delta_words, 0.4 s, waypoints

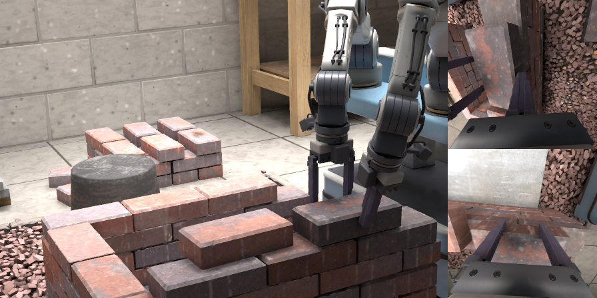R 197 551 1446, -1 100 2, 90 0 44, 70. L 250 546 1337, -16 93 33, 40 37 -84, 0. Camera 891, -1 28 96, 100 4 0

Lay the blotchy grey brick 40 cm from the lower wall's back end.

R right 5 up 27 near 12 tipnear 2 open 1 L left 4 up 23 away 11 tipaway 2 tipleft 1 open 1
